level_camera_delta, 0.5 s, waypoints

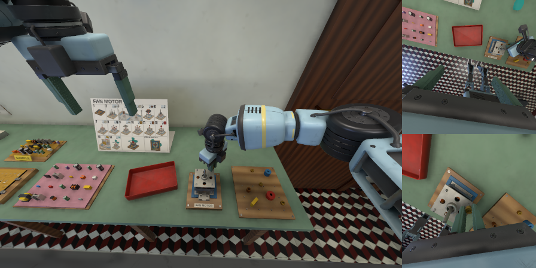R 48 480 327, 0 100 -1, 68 0 73, 15. L -201 144 239, 0 100 0, 100 0 -3, 110. Base. Head 2 42. Camera 608, 0 67 74, 100 0 0

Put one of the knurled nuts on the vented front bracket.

R500513500500500500495
